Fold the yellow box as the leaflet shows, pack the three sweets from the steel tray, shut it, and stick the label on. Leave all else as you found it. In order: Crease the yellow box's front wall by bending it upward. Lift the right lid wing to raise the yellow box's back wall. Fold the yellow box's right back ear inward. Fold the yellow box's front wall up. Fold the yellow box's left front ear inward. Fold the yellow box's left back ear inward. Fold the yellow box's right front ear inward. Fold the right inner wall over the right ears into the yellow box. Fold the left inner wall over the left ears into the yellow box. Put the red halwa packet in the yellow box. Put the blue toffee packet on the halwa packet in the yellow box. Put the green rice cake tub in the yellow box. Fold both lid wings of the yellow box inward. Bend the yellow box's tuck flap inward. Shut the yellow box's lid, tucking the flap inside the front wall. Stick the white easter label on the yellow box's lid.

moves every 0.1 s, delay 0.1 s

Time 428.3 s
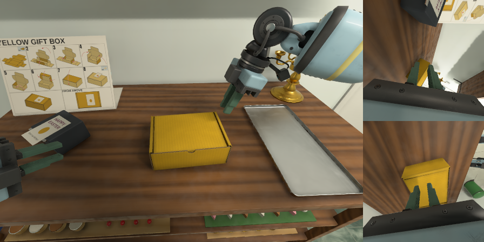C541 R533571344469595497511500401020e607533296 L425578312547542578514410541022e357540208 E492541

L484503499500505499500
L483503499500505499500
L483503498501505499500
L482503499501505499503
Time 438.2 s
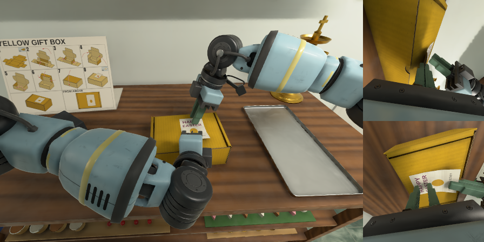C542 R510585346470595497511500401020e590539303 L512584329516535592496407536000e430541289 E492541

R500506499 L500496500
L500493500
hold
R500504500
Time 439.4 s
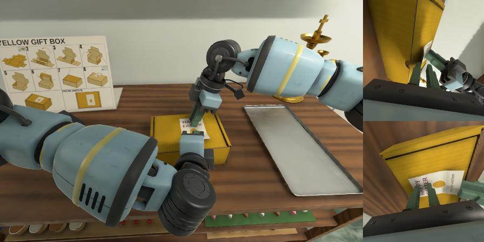C541 R510585346469595497511501401020e590539304 L512581325517535592496407536015e432536289 E492541

R501496497e502495499 L491495483491499499500e491483497
R501489491 L480491486483500498509
R502487475502500500500 L474488487480500498500
R504495461503500500500 L474490485479500498508
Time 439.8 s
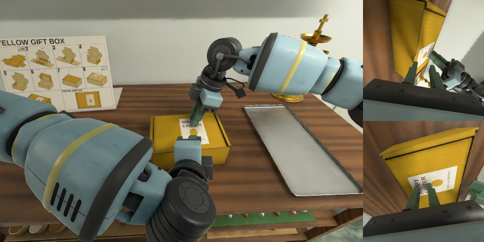C542 R510583343469595497511501401020e593536302 L507579316517549586494414550032e424527286 E492541

R505502469502500501500 L475488485479500498500
R502509486 L477489486480500498500
R500513496 L485493492488500498500
R500512498 L495499497496500499500
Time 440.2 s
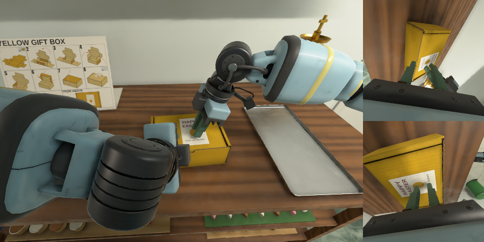C541 R511584333469595500510503401020e598537300 L497574311518569570492430571040e411524282 E492541

R501507498
hold
R501504499 L500500501
hold
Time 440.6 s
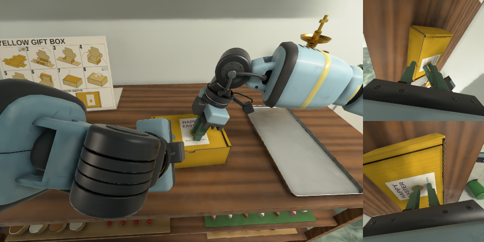C541 R511586332468595500510504401020e599538300 L496574310519572567492433574040e410524281 E492541

R502501499500500499508 L498499500
R505483498 L485495498e484494491
R510463496500500500509 L470491497
R522459492 L462488495
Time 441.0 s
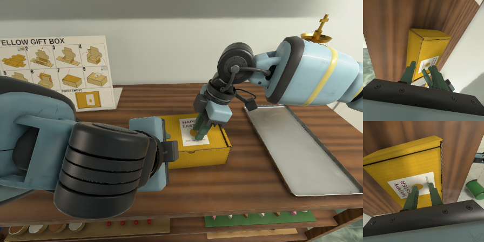C542 R513581331469595500510504401034e599537299 L492572309519572567492433574040e407522279 E492541

R535468487500500500507e529485482 L461488495
R543476484 L463489496
R547480483499500500508 L466490496
R547481483 L478494497
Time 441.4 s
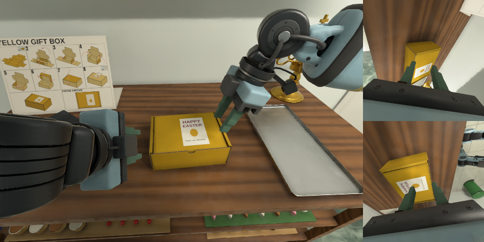C541 R531567324468595500510504401050e615531289 L473567307519571567492433574040e386522265 E492541

R543483485
R527490491 L500500501
R510497497
hold
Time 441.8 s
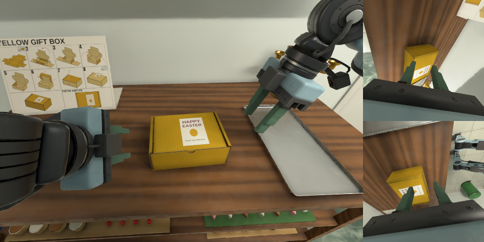C541 R543562320468595500510504401050e624531282 L471566307519571567492433574040e384523263 E492541

hold
hold
hold
hold
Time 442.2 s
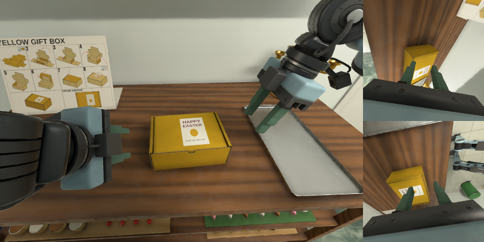C541 R543562320468595500510503401050e624531282 L471566307519571567492433574040e384523263 E492541

L501500500
hold
hold
hold
hold
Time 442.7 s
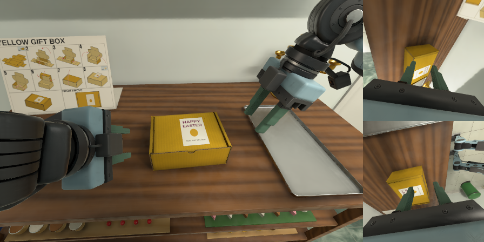C541 R543562320469595500510503401050e624531282 L472566307519571567492433574040e384523264 E492541

hold
hold
hold
hold
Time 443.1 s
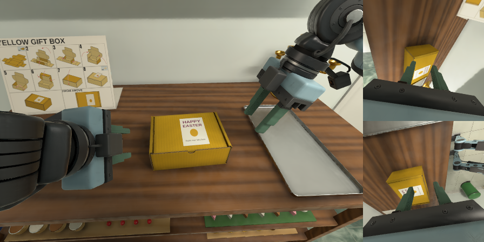C541 R543562320469595500510503401050e624531282 L472566307519571567492433574040e384523264 E492541

hold
hold
hold
hold
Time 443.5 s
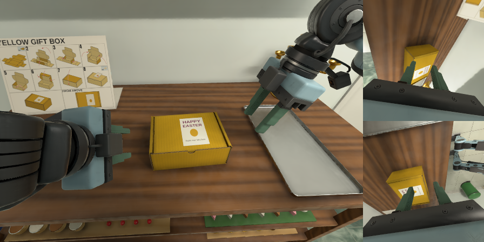C541 R543562320469595500510503401050e624531282 L472566307519571567492433574040e384523264 E492541

done
